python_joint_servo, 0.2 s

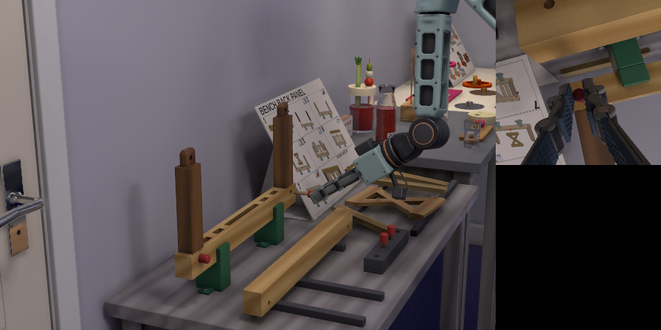R joints 31 50 12 138 -19 -59 -13, 531 -78 857, 83 5 -56, -6 100 0, 14. Torso joints 383. Base. Camera -190 1494 1419, 48 -83 -28, -87 -50 -2
arm.servo_j([0.539, 0.878, 0.202, 2.408, -0.337, -1.036, -0.234])
arm.gripper.move(0.014)
torso.move(0.383)
base.move(0.000, 0.000, 0.000)

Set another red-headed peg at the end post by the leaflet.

arm.servo_j([0.539, 0.886, 0.201, 2.398, -0.348, -1.041, -0.237])
arm.gripper.move(0.000)
